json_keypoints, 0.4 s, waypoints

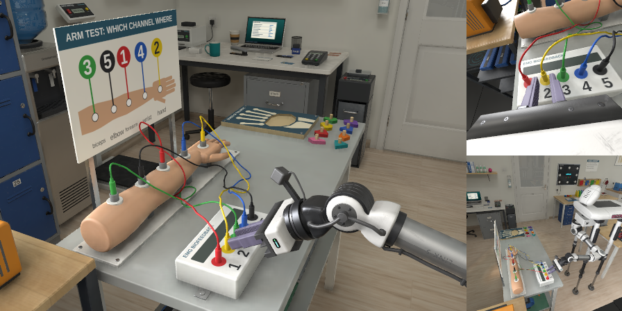R 663 391 83, 84 11 -53, 13 -99 1, 22. Base. Camera 349 920 540, 48 -77 -42, -85 -53 0
{"arm": {"points": [562.5, 377.9, 146.2, 660.7, 411.3, 82.3, 666.2, 370.0, 82.8]}, "base": [0.0, 0.0, 0.000]}

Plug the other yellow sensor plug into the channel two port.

{"arm": {"points": [531.1, 374.9, 228.3, 616.9, 406.4, 147.9, 622.4, 365.1, 148.3]}, "base": [0.2, -0.1, 0.000]}
